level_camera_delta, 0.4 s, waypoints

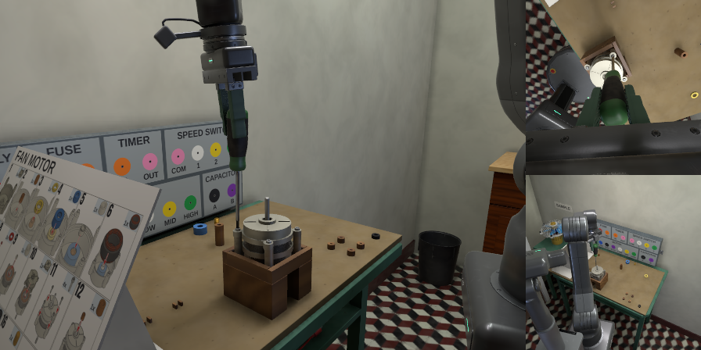R -46 69 588, 9 100 4, -44 0 90, 29. Base. Camera 381, 0 24 97, 100 1 0

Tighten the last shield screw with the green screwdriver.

R500496500500415501491 B500500500
